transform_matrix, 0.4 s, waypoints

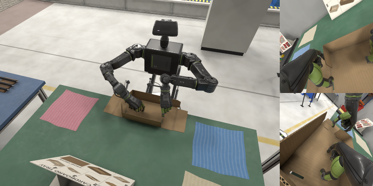R 513 -62 12, 0 2 -100, -1 100 2, 41, tips 13 10 118, 15 88 121, 6 44 74, -10 40 66, -22 39 59. L 507 119 60, 0 0 -100, -94 -34 0, 43, tips 15 -7 120, 15 -86 121, 6 -43 74, -10 -40 66, -22 -39 60. Base. Camera 1233 219 1014, -64 -23 -73, -32 95 -2
right matrix: -1.000 -0.006 0.003 0.513 -0.005 1.000 0.020 -0.062 -0.004 0.020 -1.000 0.012; gripper: 0.041; thumb: 0.013 0.010 0.118; index: 0.015 0.088 0.121; middle: 0.006 0.044 0.074; ring: -0.010 0.040 0.066; little: -0.022 0.039 0.059
left matrix: 0.340 -0.940 -0.002 0.507 -0.940 -0.340 0.002 0.119 -0.003 0.001 -1.000 0.060; gripper: 0.043; thumb: 0.015 -0.007 0.120; index: 0.015 -0.086 0.121; middle: 0.006 -0.043 0.074; ring: -0.010 -0.040 0.066; little: -0.022 -0.039 0.060
base: 0.000 0.000 0.000

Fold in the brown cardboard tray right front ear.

right matrix: -1.000 -0.005 -0.005 0.512 -0.005 1.000 -0.010 -0.066 0.005 -0.010 -1.000 0.001; gripper: 0.026; thumb: 0.015 0.011 0.118; index: 0.016 0.078 0.122; middle: 0.006 0.044 0.075; ring: -0.010 0.040 0.065; little: -0.021 0.039 0.059
left matrix: 0.386 -0.922 -0.004 0.512 -0.922 -0.386 0.000 0.097 -0.001 0.004 -1.000 0.059; gripper: 0.044; thumb: 0.015 -0.006 0.120; index: 0.015 -0.086 0.120; middle: 0.006 -0.043 0.075; ring: -0.010 -0.041 0.066
base: 0.001 0.000 0.000
